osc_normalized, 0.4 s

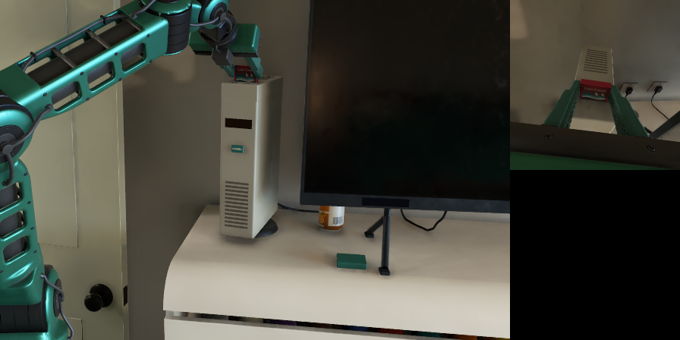R 707 -204 378, 80 37 -47, 42 -91 0, 49. Camera -205 -1046 478, 73 64 -25, 67 -74 3

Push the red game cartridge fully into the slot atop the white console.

[0.003, 0.001, -0.037, 0.000, 0.000, 0.000, 0.38]
